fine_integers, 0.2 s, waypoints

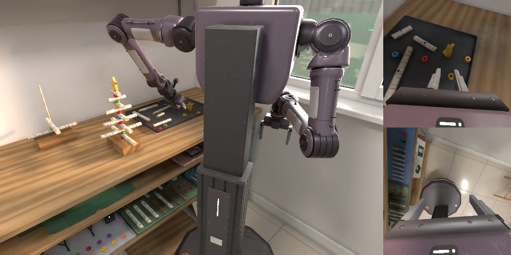R 308 -105 23, 0 0 -100, 0 -100 0, 110. L 399 438 63, 67 -8 -74, -12 -99 0, 32. Base. Camera -751 -184 611, 80 39 -47, 43 -90 -1
30764,-10529,2258,31397,-1,-34,11000,39870,43823,6293,28889,-1767,11140,3172,0,0,0

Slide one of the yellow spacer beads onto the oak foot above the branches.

30747,-10515,2263,31407,-2,-17,11000,40312,42442,5288,28893,-1748,11145,3172,6,-5,-2
